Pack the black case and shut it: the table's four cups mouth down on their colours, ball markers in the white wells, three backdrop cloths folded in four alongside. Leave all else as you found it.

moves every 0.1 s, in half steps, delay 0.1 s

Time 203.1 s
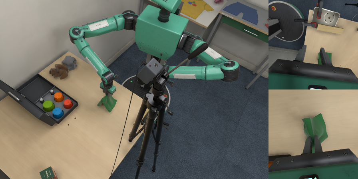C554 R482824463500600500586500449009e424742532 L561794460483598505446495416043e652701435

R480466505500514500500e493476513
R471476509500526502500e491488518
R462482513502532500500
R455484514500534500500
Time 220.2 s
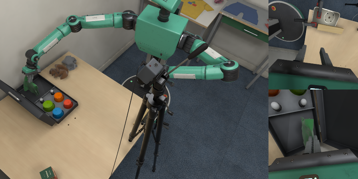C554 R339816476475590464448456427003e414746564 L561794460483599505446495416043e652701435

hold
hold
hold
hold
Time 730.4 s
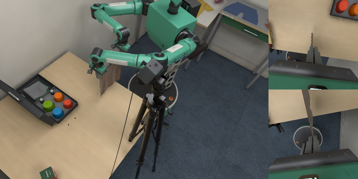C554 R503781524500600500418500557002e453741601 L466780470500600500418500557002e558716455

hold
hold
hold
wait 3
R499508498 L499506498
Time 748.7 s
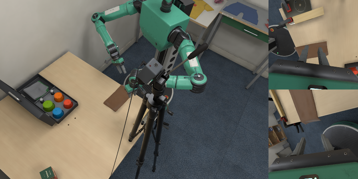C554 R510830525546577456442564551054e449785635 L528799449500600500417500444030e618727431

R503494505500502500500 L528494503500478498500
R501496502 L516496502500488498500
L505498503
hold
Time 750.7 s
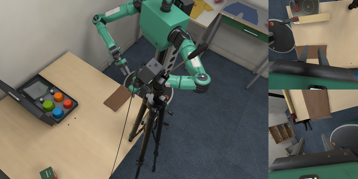C554 R521828518557561445454579539054e453791634 L531799449500600501424501435030e621728431

R561482453464510470500e533548490
R555480454462516470500e539552491
R547478452460522469500e543554492
R536480453462528470500e549556492
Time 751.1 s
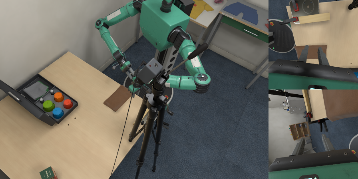C554 R533825508561532428474595520054e461802632 L531799449500600501424501435030e621727431

R524482454464536472500e553558493
R514490460468542473500e559558494
R501498469471548476500e561556495
R489510477478554480500e563552495
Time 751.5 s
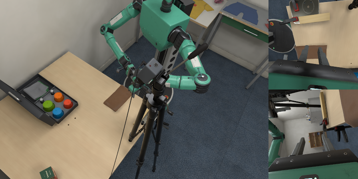C554 R537823499544501410496600499054e472813630 L531799449500600501424501435030e621727431

R483520485484556483500e566552498
R478530497491558487500e568548499
R475540508498558491500e568544501
R477550519504558493500e568538501
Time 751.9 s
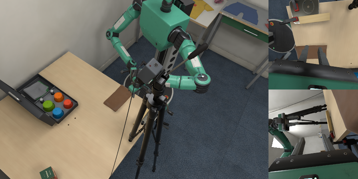C554 R533828496504489401504599489054e486823630 L531799449500600501424501435030e621728431

R479554528508554494500e564534502
R483554533511550497500e561530503
R488554538515544498500e557526502
R494548540517540498500e551520502
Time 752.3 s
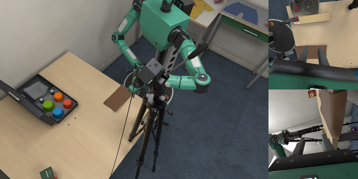C554 R529839502468495406504600494054e498829631 L531799449500600501424501435030e621727431

R497542538517534498500e545518501
R499536535515528500500e537514501
R501528529512520501500e529510501
R501518521508514500500e520506501
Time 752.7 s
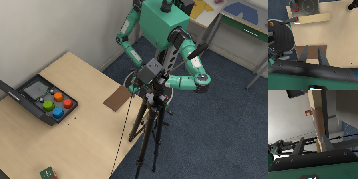C554 R529848509447506415504600504054e506832632 L531799449500600501424501435030e621727431

R500510515504508499500e511504499
hold
hold
R500498500500500500500
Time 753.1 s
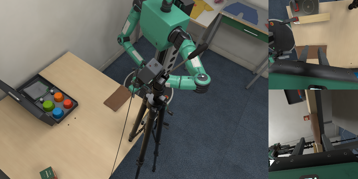C554 R529850511443509418505600507054e507833632 L531799449500600501424501435030e621727431

hold
hold
R496502499
R493504494
R490508489
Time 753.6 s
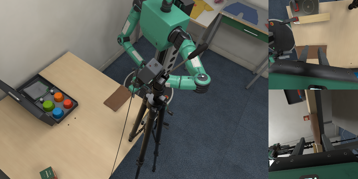C554 R528851510443509418505600507054e507833631 L531799449500600501424501435030e621727431

R489512485
R488512483
R487510484
R487506484
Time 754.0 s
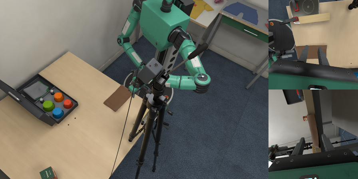C554 R525854507443509418505600507054e507833628 L531799449500600501424501435030e621727431

R487504484
R487500484
R487498484
R487498484
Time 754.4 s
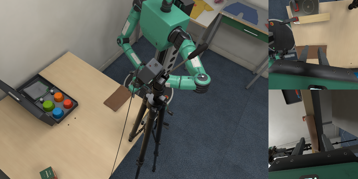C554 R523854503443509418505600507054e506832626 L531799449500600501424501435030e621727431

R487498484
R489498485
R489496485
R491496487
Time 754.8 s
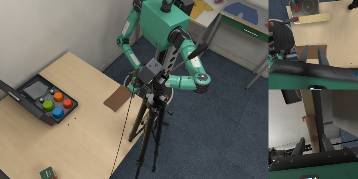C554 R520854499443509418505600507054e506832623 L531799449500600501424501435030e621727431

R492498492
hold
R498498500
hold
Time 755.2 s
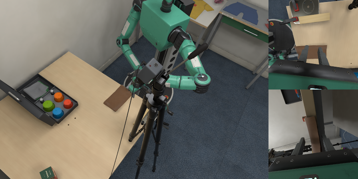C554 R519854498443509418505600507054e505832622 L531799449500600501424501435030e621727431

hold
R501498502
R503498505
R504498507500500500497
R506498510
R506496510500500500497
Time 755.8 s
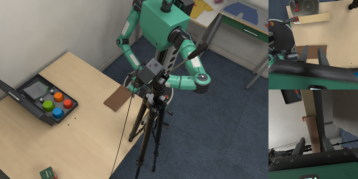C554 R520854498443509418505600507051e506832623 L531799449500600501424501435030e621727431

R506496510e496498499
R506496510500500500496
R504494509
R506494510500500500496
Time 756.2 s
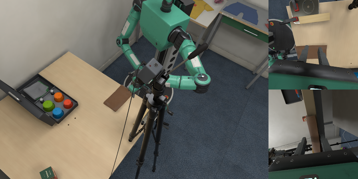C554 R521853500443509418505600508044e505832624 L531799449500600501424501435030e621727431

R506494510
R506494510498500501494
R504494507
R504492507500500500489
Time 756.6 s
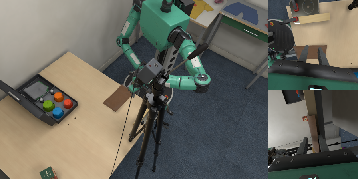C554 R522852502443508418505600507034e505832625 L531799449500600501424501435030e621727431

R504492507
R502492507500500500494
R501492502
hold
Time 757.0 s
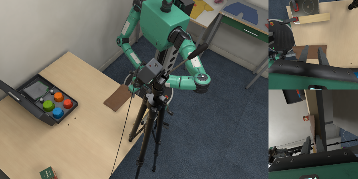C554 R522851502443509418505600507017e505832626 L531799449500600501424501435030e621727431

R500496502
R500496502
hold
hold
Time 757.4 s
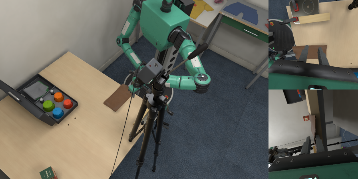C554 R522851502443509418505600507017e505832626 L531799449500600501424501435030e621727431

R500500502500500500497
R500502502
R500502502500502500497
R500502502498502500495
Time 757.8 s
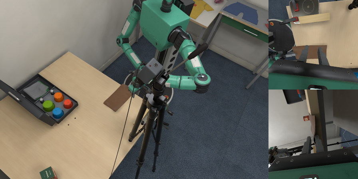C554 R522851502443509418505600507011e506832626 L531799449500600501424501435030e621727431

hold
hold
R501500502
hold
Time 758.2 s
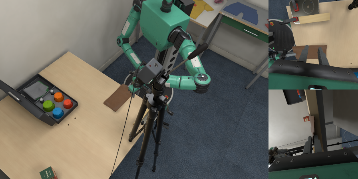C554 R522851502442508419505600507008e506832625 L531799449500600501424501435030e621727431

hold
hold
R500498502500500500492
hold
hold
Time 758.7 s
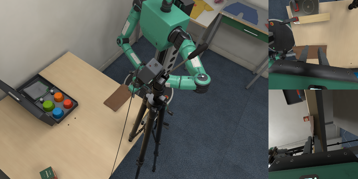C554 R522852502443508419505600507003e506832625 L531799449500600501424501435030e621727431

hold
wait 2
R500486500
R499472498500498500500
R495456495
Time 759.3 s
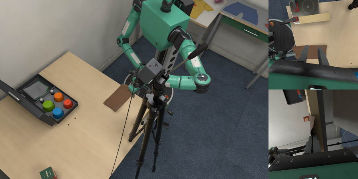C554 R522849502443509418505600507003e505832625 L531799449500600501424501435030e621727431

R493448494498498501500
R494442492498498501500e480492491
R492442492498496501500
R488440491498494501500
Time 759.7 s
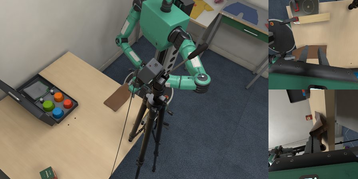C554 R521838500445508417504600506003e502831624 L531799449500600501424501435030e621727431

R484440488495494503500
R483438485495492503500
R482438483495490503500
R480438483495490503500e458480485
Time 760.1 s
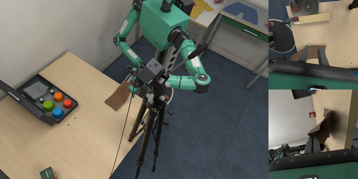C554 R517826497449505414502600504003e496828623 L531799449500600501424501435030e621727431

R480438483495490503500e457478483
R477438484495490503500e458478485
R475440483495490503500e460476488
R475442483495486503500e451470490
